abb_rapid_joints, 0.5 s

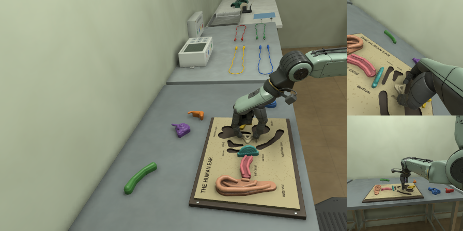R joints -15 -11 105 -14 -58 26, 508 87 43, 3 2 -100, 99 -12 3, 20, tips 19 29 149, 20 82 150, 8 54 76, -13 51 68. Torso joints 830. Camera 548 853 583, 22 -84 -50, -97 -17 -14
MoveAbsJ [-14.7,-10.5,105.2,-14.4,-58.4,25.7], vmax, fine, tool0;
g_MoveTo 19.6;
Set_thumb [18.8,29.1,148.6];
Set_index [20.0,82.0,150.2];
Set_middle [8.0,53.5,76.2];
Set_ring [-13.3,50.8,67.9];
Set_torso [829.6];

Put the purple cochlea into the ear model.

MoveAbsJ [-14.6,-10.3,108.1,-14.2,-61.5,25.2], vmax, fine, tool0;
g_MoveTo 23.9;
Set_thumb [19.5,27.4,148.6];
Set_index [20.0,85.1,150.2];
Set_middle [8.0,52.5,81.2];
Set_ring [-13.3,49.8,71.9];
